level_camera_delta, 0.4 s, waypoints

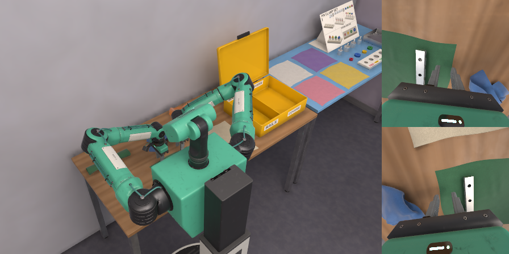R -82 1463 1450, -1 100 0, 61 0 -80, 31. L -188 1471 1368, 0 100 1, -61 0 79, 28. Base. Camera 1519, -1 67 74, 100 1 0

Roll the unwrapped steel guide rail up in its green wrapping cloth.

R500500500 L499500498 B500500500
